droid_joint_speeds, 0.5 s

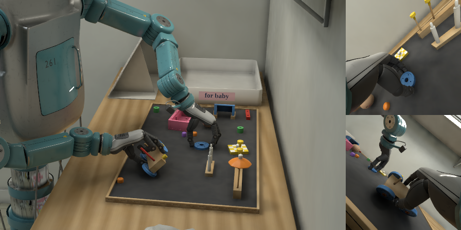R joints 17 23 -66 102 -62 -35 86, 421 33 50, 60 35 -72, 62 36 70, 26, tips 14 20 124, 15 77 125, 6 45 63. L joints 66 45 -95 101 22 -70 97, 505 238 23, 1 1 -100, -94 -34 -1, 44, tips 15 -12 124, 24 -70 125, 7 -71 125. Torso joints 329. Base. Camera 1039 -1370 791, -34 86 -37, 93 37 1

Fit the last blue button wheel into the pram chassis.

[0.00, 0.00, 0.00, 0.01, 0.01, 0.00, -0.01, 0.88, 0.000, 0.000, 0.000, 0.000, 0.000, 0.000, 0.000, 0.000, 0.000, 0.18, 0.06, 0.05, 0.19, 0.25, -0.17, -0.10, 0.70, 0.000, 0.000, 0.000, 0.000, 0.000, 0.000, 0.000, 0.000, 0.000, -0.002, 0.000, 0.000, 0.000]
